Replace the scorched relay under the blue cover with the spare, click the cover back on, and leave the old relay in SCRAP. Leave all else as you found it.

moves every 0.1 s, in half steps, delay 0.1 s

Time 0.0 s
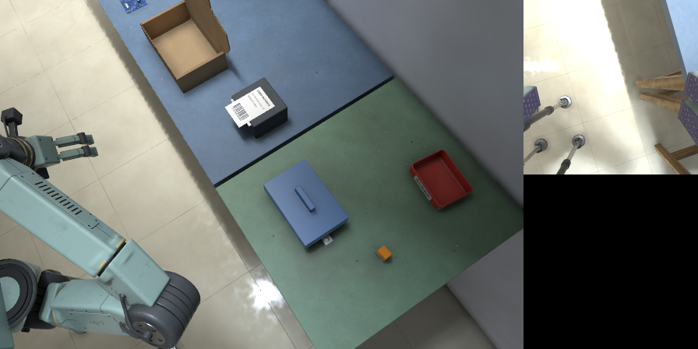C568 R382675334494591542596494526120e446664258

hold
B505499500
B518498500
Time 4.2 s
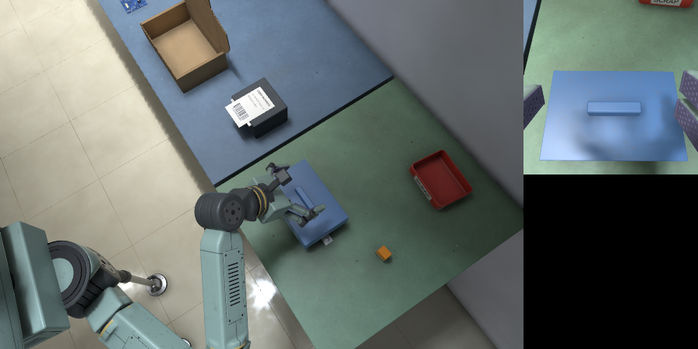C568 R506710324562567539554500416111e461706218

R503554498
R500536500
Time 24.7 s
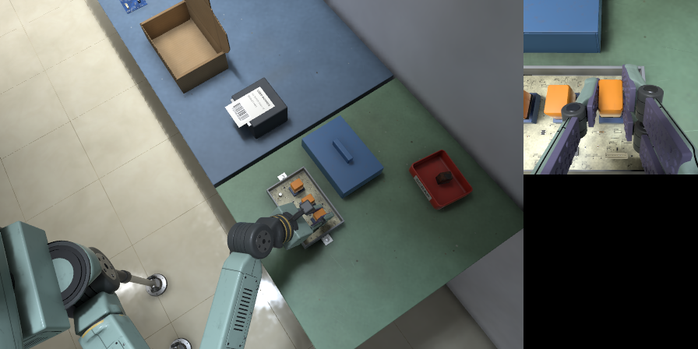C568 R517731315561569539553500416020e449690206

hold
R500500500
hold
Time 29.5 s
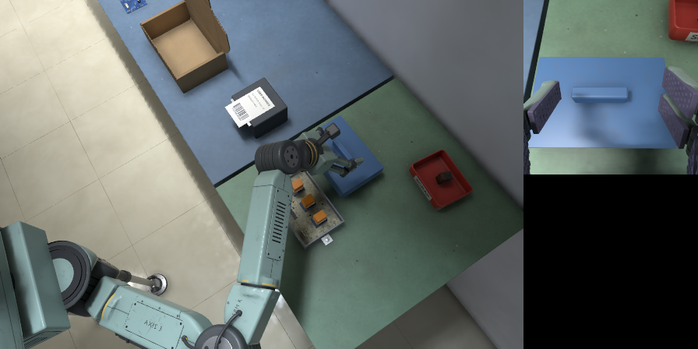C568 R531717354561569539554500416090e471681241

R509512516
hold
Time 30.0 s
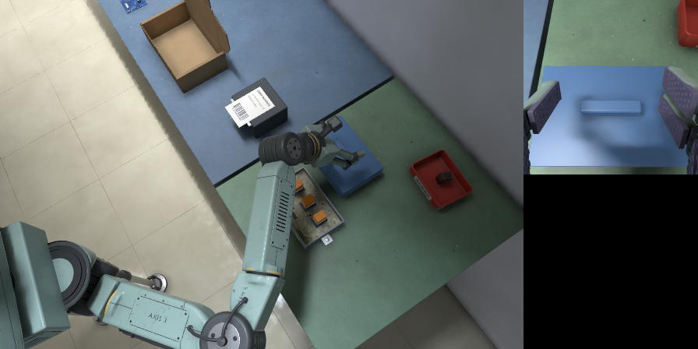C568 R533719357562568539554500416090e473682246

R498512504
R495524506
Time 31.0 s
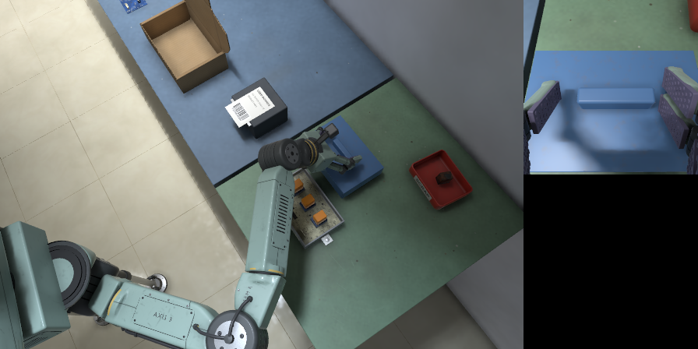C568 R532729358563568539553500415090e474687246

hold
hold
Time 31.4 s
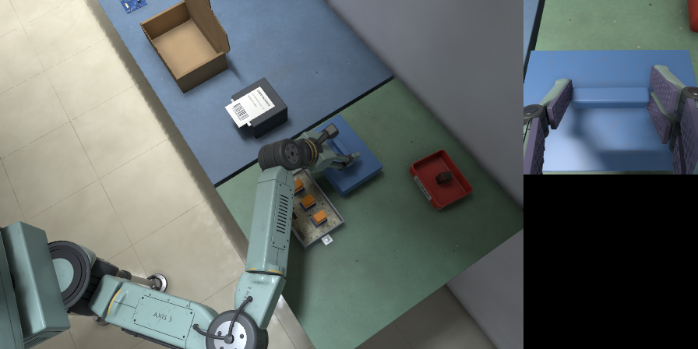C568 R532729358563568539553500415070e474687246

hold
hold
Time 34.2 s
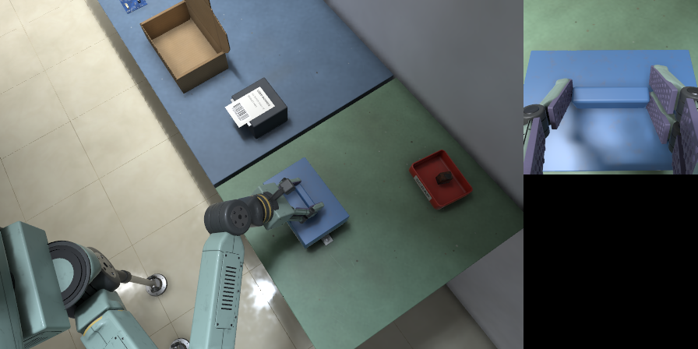C568 R507721323563568539553500415069e452684211

R498510501
R500510500
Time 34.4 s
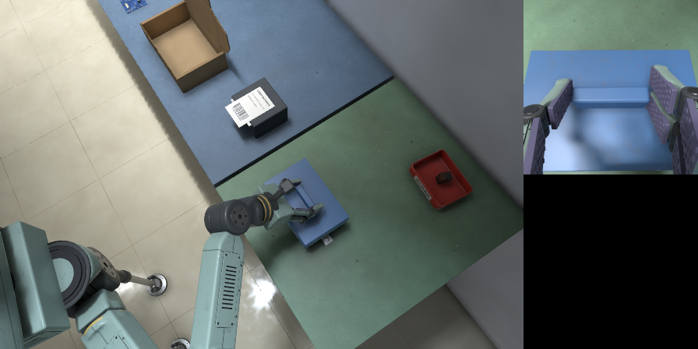C568 R507722323563568538552500415069e453685211

R500516500
R500512500500500503500
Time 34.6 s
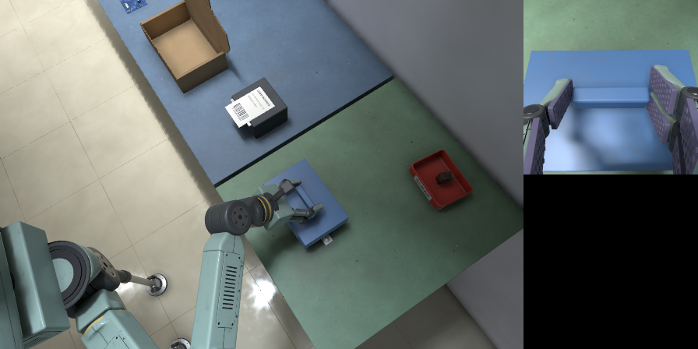C568 R507723324563567539553500415069e453685211

R500516500
R500522500
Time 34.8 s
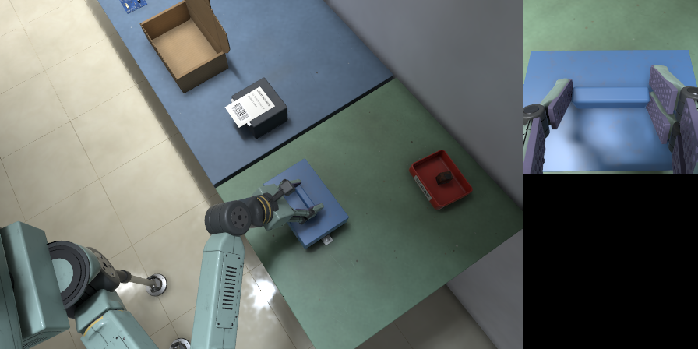C568 R507723323563567539553500415069e453686211

R501526502
hold
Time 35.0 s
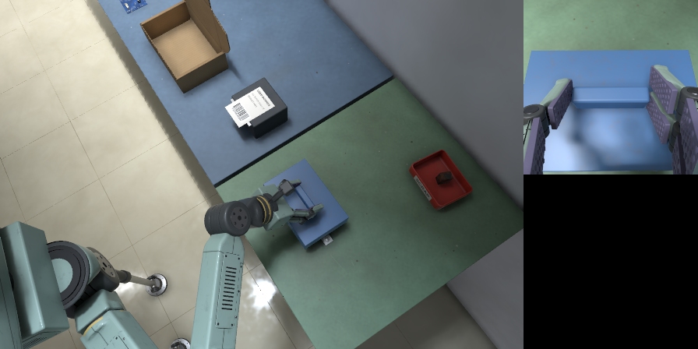C568 R507723323563567539553500415069e453686211

hold
R501514502
R500506500500500503500e497492500
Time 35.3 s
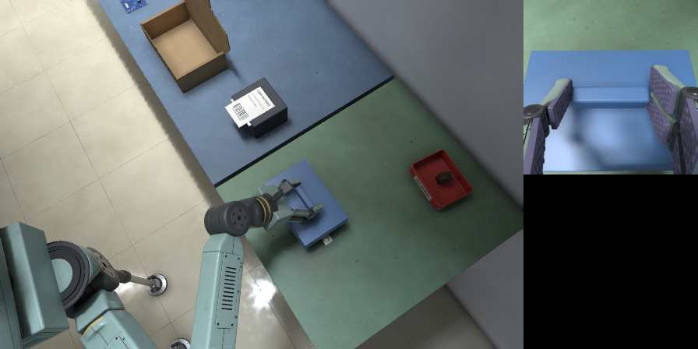C568 R507723323563567539553500415069e453686211

R500500500
R501498502
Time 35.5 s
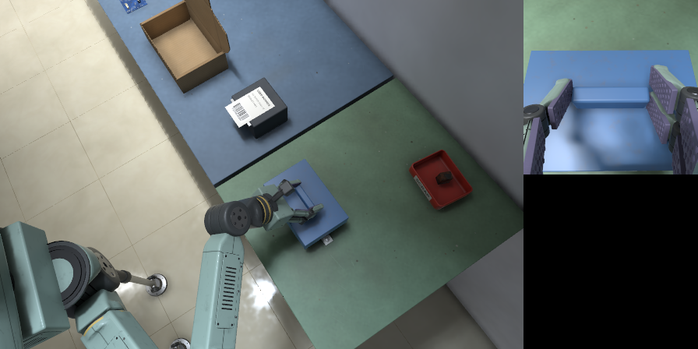C568 R507723323563567539553500415069e453685211

R501496502
hold
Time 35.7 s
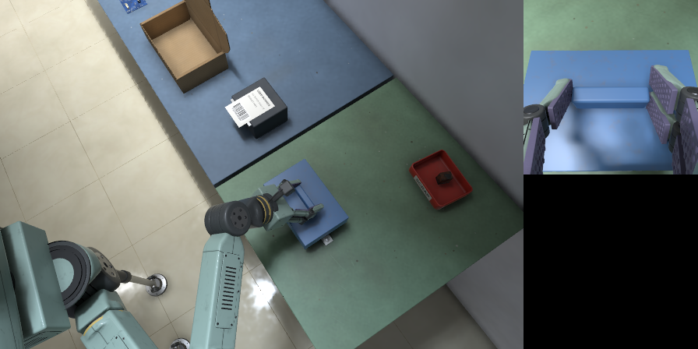C568 R507723323563567539553500415069e452685211

hold
R500498500
R500500500500500500521
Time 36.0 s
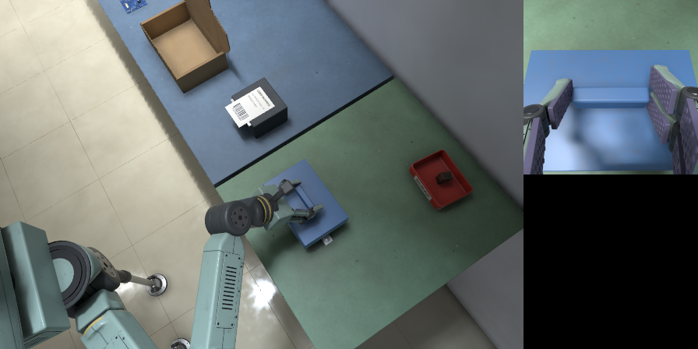C568 R507723323563568539553500415069e452685211

hold
R500502500
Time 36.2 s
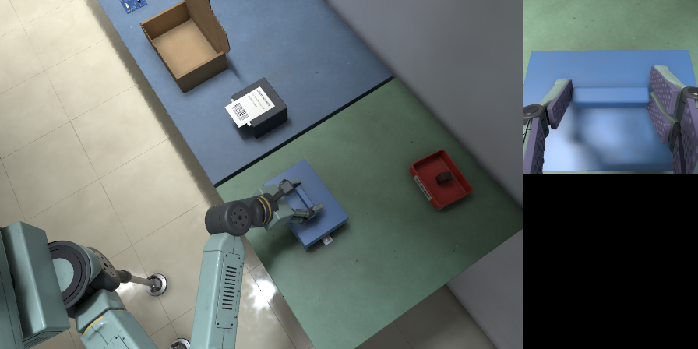C568 R507723323563568539553500415072e452685211

hold
hold
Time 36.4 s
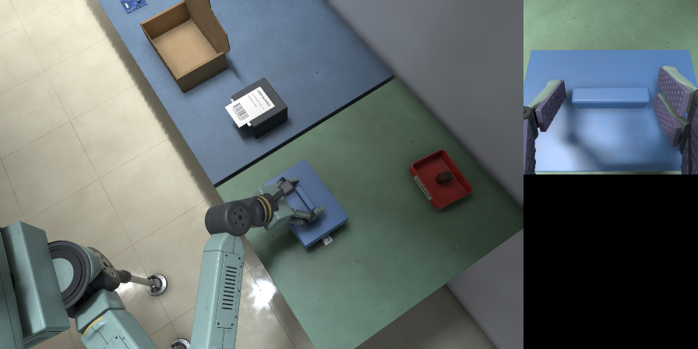C568 R507723323563568539553500415087e452685211

hold
R500498500
R500486500
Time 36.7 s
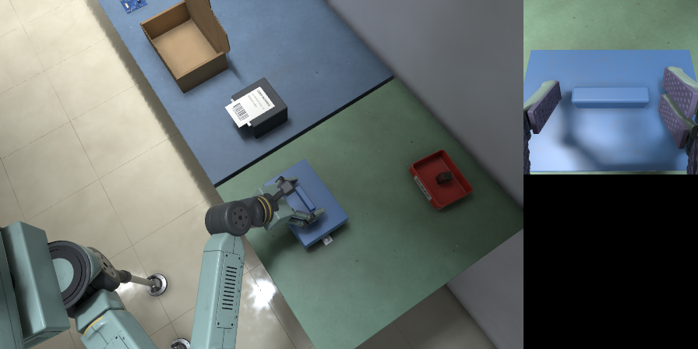C568 R507723323563568539553500415090e453685211

R499470498
R488454491
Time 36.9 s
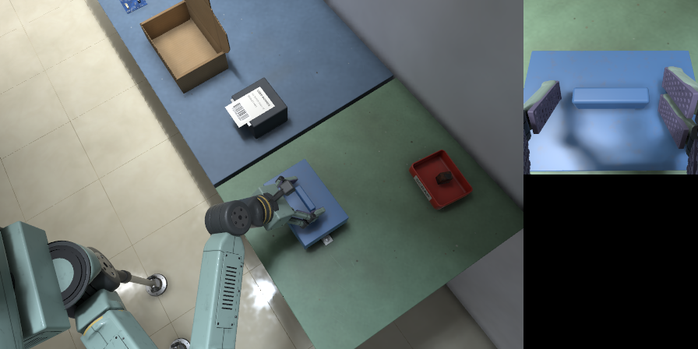C568 R507722324563568539553500415090e452684211

R477440485
R465432479
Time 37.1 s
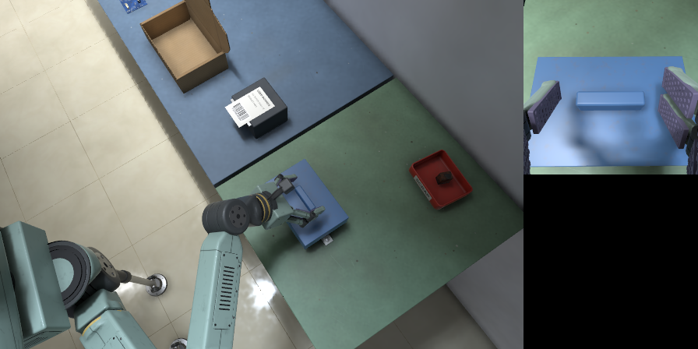C568 R506717323563568539553500415090e451682210

R458430474
R463446477
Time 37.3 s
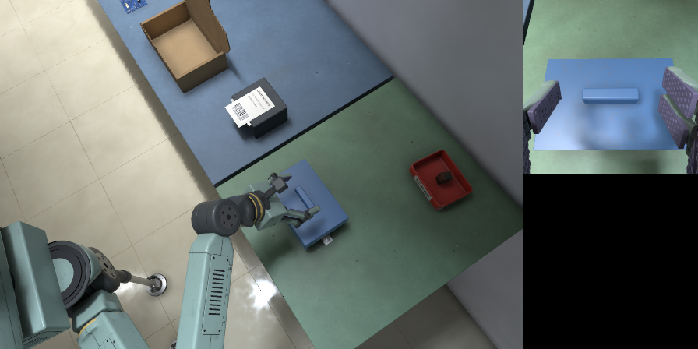C568 R502709320563568539553500415090e448679208

R477464485
R490482493
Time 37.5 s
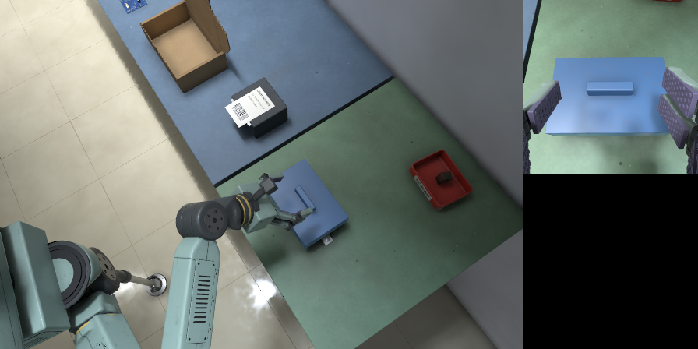C568 R498703318563567539553500415090e444676206

hold
hold
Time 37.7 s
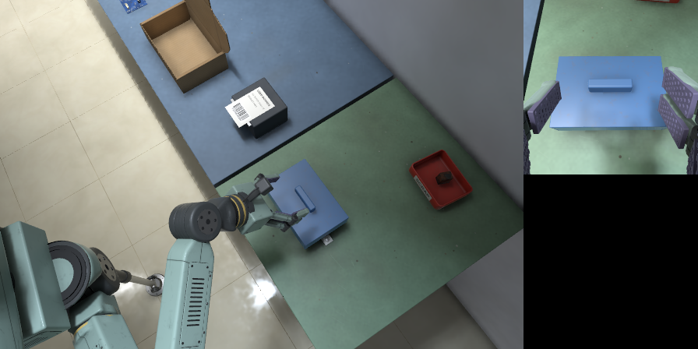C568 R497701317563568539553500415090e443675205

hold
hold
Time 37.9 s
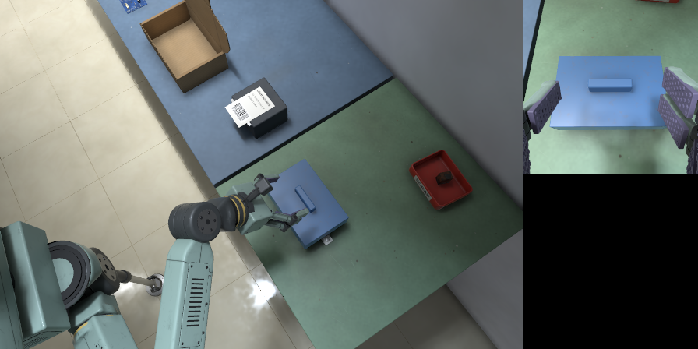C568 R497701317563568539553500415090e443675205

hold
hold
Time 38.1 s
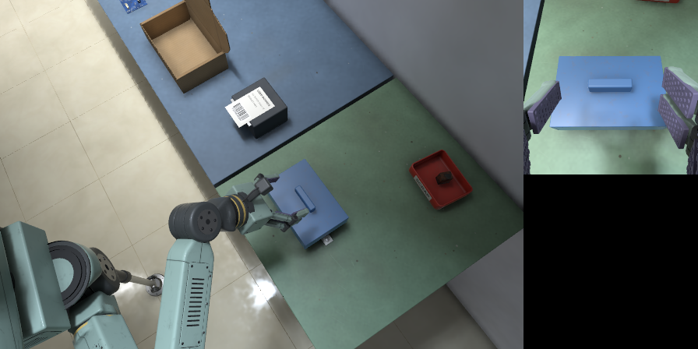C568 R497701317563568539553500415090e443675205

hold
hold
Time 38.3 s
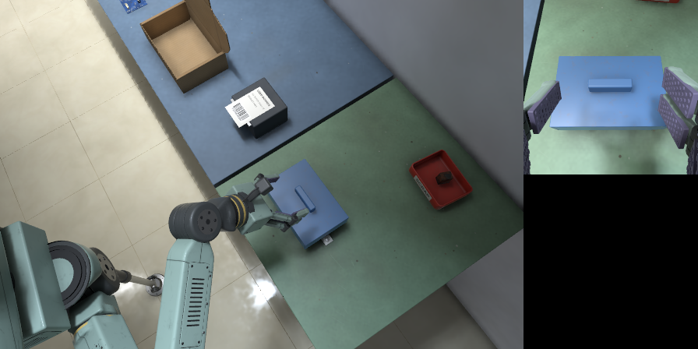C568 R497701317563568539553500415090e443675205

hold
hold
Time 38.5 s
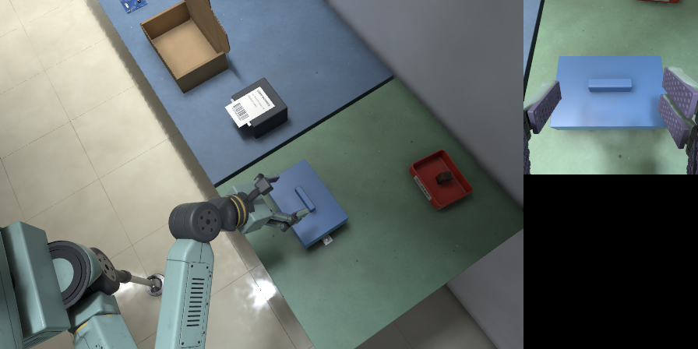C568 R497701317563568539553500415090e443675205

done
